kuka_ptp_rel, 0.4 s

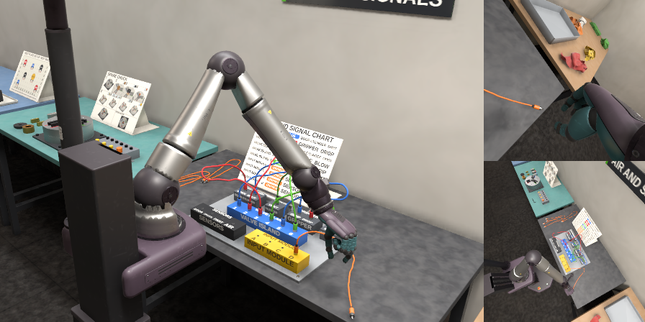R joints 1 43 -39 111 -27 12 69, 412 -326 980, -15 -5 -99, 29 -96 0, 12, tips 15 27 125, 15 67 126, 6 43 74, -10 40 66, -21 39 59. Torso joints 783. Base. Camera -574 -838 1726, 69 61 -40, 67 -74 2

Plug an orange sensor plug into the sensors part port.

PTP_REL {A1 -1.14, A2 6.91, A3 -0.15, A4 -7.77, A5 -4.57, A6 8.27, A7 -5.79}
GRIP(12.6)
